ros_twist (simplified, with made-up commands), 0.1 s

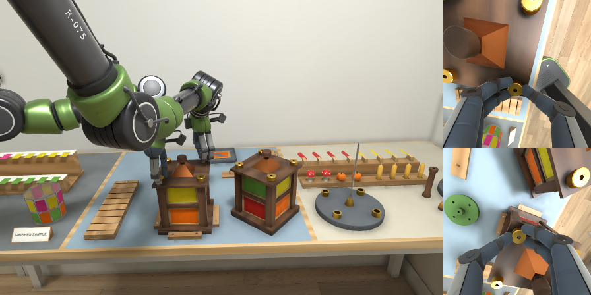R 588 -15 190, -4 -8 -100, -40 -91 9, 13, tips 0 -15 143, 12 15 145, -12 16 146. L 421 -2 189, 6 6 -100, -73 -68 -8, 13, tips 0 15 143, 12 -15 145, -12 -15 145. Base. Camera -34 -633 624, 69 60 -42, 64 -77 -4

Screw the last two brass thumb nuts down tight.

right_twist: {linear: {x: 0.000, y: 0.000, z: 0.000}, angular: {x: 0.05, y: -0.04, z: 0.01}}
right_gripper: {position: 0.000}
right_thumb: {thumb_x: 0.000, thumb_y: -0.065, thumb_z: 0.045}
right_index: {index_x: 0.000, index_y: 0.059, index_z: 0.035}
right_middle: {middle_x: 0.000, middle_y: 0.059, middle_z: 0.039}
left_twist: {linear: {x: 0.000, y: 0.000, z: 0.000}, angular: {x: -0.05, y: 0.05, z: 0.03}}
left_gripper: {position: 0.000}
left_thumb: {thumb_x: 0.000, thumb_y: 0.071, thumb_z: 0.050}
left_index: {index_x: 0.000, index_y: -0.059, index_z: 0.034}
left_middle: {middle_x: 0.000, middle_y: -0.063, middle_z: 0.039}
cmd_vel: {linear: {x: 0.000, y: 0.000}, angular: {z: 0.00}}
